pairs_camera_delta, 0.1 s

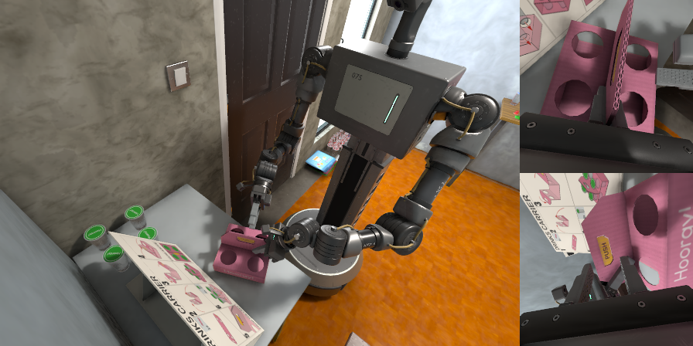R -26 173 824, -24 86 -45, 2 47 88, 43. L -10 259 820, -67 43 61, 23 -66 72, 4. Base. Camera 1581, 6 -73 -69

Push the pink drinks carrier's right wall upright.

R: position x=+9 y=-15 z=+43 grip=+12 | L: position x=+0 y=-1 z=+1 rotation rx=+0.0 ry=-0.1 rz=+0.1 grip=+1 | base forward=+0 left=+0 turn_left=+0.0
